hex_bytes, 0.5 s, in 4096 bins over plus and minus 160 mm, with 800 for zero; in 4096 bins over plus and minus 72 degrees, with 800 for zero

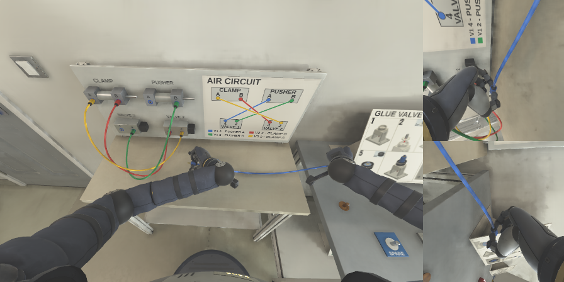R 525 570 344, 77 64 -2, -1 4 100, 4, tips 18 33 106, 18 59 108, 6 45 62, -10 43 56, -22 42 51. L -88 593 368, -75 65 10, -14 -1 -99, 3, tips 18 -33 106, 19 -59 108, 7 -45 63, -10 -42 56, -22 -42 51. Base. Camera 652, 0 77 64, 100 0 0

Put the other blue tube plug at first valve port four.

5239613A876F81269AFFF7E37FB7F880080080080080080080080080080080080040270040996E846993FF77F67ED7FD7FF815800800800800800800800800800800800800800
